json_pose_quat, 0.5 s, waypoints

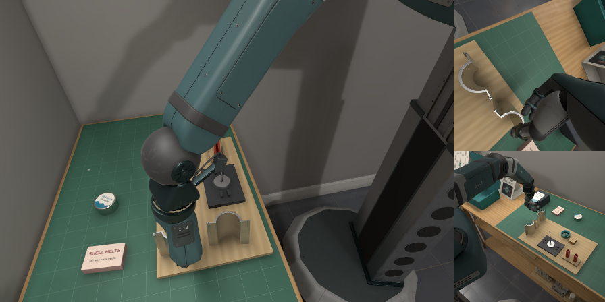R 571 361 117, 37 -46 -81, -31 76 -58, 14, tips 15 10 125, 20 40 114, 5 39 108. Camera 442 625 576, 9 -75 -65, -100 -9 -3
{"arm": {"position": [0.571, 0.361, 0.117], "rotation": [0.137, -0.208, 0.927, -0.280], "gripper": 0.014, "thumb": [0.015, 0.010, 0.125], "index": [0.020, 0.040, 0.114], "middle": [0.005, 0.039, 0.108]}}

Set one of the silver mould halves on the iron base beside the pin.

{"arm": {"position": [0.569, 0.360, 0.076]}}
